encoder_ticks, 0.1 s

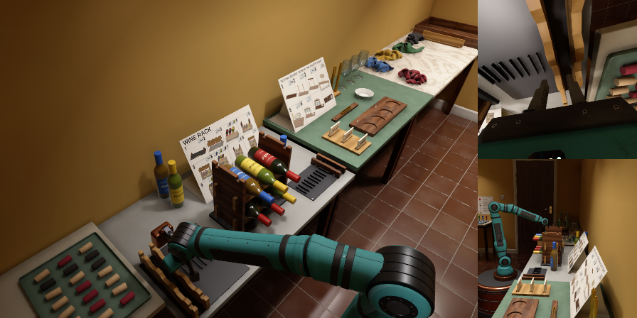R joints -23 -12 125 -8 49 23, 545 182 87, 34 3 -94, -9 100 0, 36. Base. Camera -64 462 1085, 57 -52 -64, -66 -75 1
1784,1908,3465,1955,2603,2305,36,0,0,2048

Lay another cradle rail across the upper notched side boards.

1784,1916,3479,1950,2583,2315,36,0,0,2048
